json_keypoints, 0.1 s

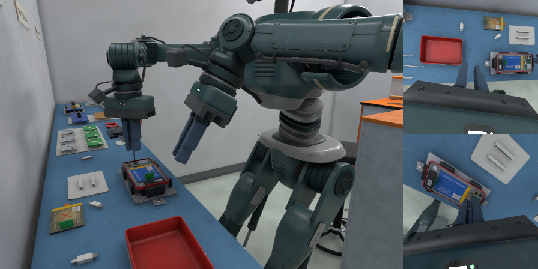R 473 -4 86, 0 0 -100, 71 -71 0, 9. L 438 233 135, 49 -11 -87, -20 -98 1, 16. Base. Camera 592 629 290, -42 -86 -28, -90 44 -2
{"right": {"points": [472.9, -3.4, 205.9, 462.4, 6.4, 85.8, 482.8, -14.1, 85.9]}, "left": {"points": [379.5, 246.0, 239.1, 434.2, 215.1, 135.4, 441.5, 250.0, 134.9]}, "base": [0.0, 0.0, 0.000]}

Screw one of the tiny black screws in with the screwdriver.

{"right": {"points": [472.8, -3.3, 204.9, 465.5, 3.3, 84.9, 479.6, -10.9, 84.9]}, "base": [-0.1, 0.0, 0.000]}
